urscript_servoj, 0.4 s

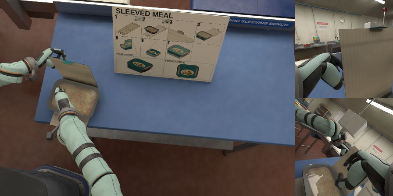R joints 144 86 -126 128 -128 20 -119, 515 -138 1047, 29 30 -91, 74 53 41, 14, tips 14 21 91, 14 58 92, 5 36 62. L joints 82 30 -46 85 52 -60 101, 669 -72 1013, 23 -70 -68, -96 -6 -26, 0, tips 14 -33 90, 16 -42 91, 5 -37 57. Torso joints 170. Base. Camera 343 -507 1963, 28 8 -96, 30 -95 1
servoj([2.5074, 1.5062, -2.1911, 2.2375, -2.2266, 0.3550, -2.0802]) # right
rq_move(212) # right
set_thumb([0.014, 0.021, 0.091]) # right
set_index([0.014, 0.058, 0.092]) # right
set_middle([0.005, 0.036, 0.062]) # right
servoj([1.4361, 0.5220, -0.8084, 1.4822, 0.9041, -1.0442, 1.7547]) # left
rq_move(255) # left
set_thumb([0.014, -0.033, 0.090]) # left
set_index([0.016, -0.042, 0.091]) # left
set_middle([0.005, -0.037, 0.057]) # left
set_torso([0.170])
set_base([0.000, 0.000, 0.0000])

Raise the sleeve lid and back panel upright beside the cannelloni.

servoj([2.5071, 1.5046, -2.1909, 2.2366, -2.2262, 0.3552, -2.0800]) # right
rq_move(211) # right
set_thumb([0.015, 0.021, 0.090]) # right
set_middle([0.005, 0.037, 0.062]) # right
set_thumb([0.015, -0.035, 0.090]) # left
set_index([0.017, -0.041, 0.090]) # left
set_base([-0.013, -0.001, 0.0005])
